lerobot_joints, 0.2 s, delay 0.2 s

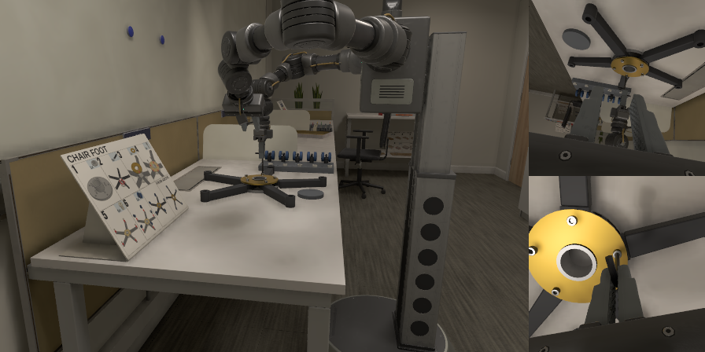R joints 89 24 -114 92 -66 -2 -22, 532 -202 130, 1 0 -100, 0 -100 0, 5. L joints 100 67 -107 116 -45 28 57, 450 267 306, 0 -71 -71, 100 0 0, 30. Torso joints 795. Base. Camera 142 1365 429, 23 -94 -24, -97 -23 0
{"right_j1.pos": 89.1, "right_j2.pos": 24.0, "right_j3.pos": -114.0, "right_j4.pos": 92.1, "right_j5.pos": -65.7, "right_j6.pos": -2.3, "right_j7.pos": -22.0, "right_grip.pos": 5, "left_j1.pos": 99.9, "left_j2.pos": 67.3, "left_j3.pos": -107.2, "left_j4.pos": 115.8, "left_j5.pos": -44.6, "left_j6.pos": 28.4, "left_j7.pos": 57.5, "left_grip.pos": 27, "t1.pos": 795.0, "forward.pos": 0.0, "left.pos": 0.0, "turn_left.pos": 0.0}

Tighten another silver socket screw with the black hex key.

{"right_j1.pos": 85.1, "right_j2.pos": 25.6, "right_j3.pos": -106.7, "right_j4.pos": 91.0, "right_j5.pos": -71.5, "right_j6.pos": -5.1, "right_j7.pos": 29.7, "right_grip.pos": 0, "left_j1.pos": 99.9, "left_j2.pos": 67.2, "left_j3.pos": -107.2, "left_j4.pos": 115.7, "left_j5.pos": -44.6, "left_j6.pos": 28.4, "left_j7.pos": 57.5, "left_grip.pos": 27, "t1.pos": 795.0, "forward.pos": 0.0, "left.pos": 0.0, "turn_left.pos": 0.0}
